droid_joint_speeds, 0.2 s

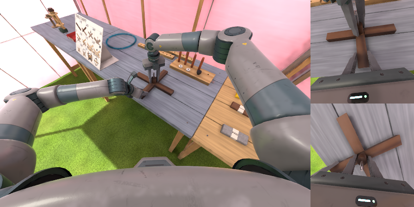R joints 90 11 -105 72 -85 76 43, 691 -16 40, 0 0 -100, 30 -95 0, 43. L joints 63 39 -85 122 -144 63 51, 599 56 22, 51 -39 -77, -61 -79 0, 40. Torso joints 669. Base. Camera 127 -2 582, 56 -2 -83, -4 -100 0

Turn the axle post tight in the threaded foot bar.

[0.00, 0.00, 0.00, 0.00, -0.01, 0.01, -1.19, 0.67, 0.00, 0.00, 0.00, 0.00, 0.00, 0.00, 0.00, 0.77, -0.001, 0.000, 0.000, 0.00]
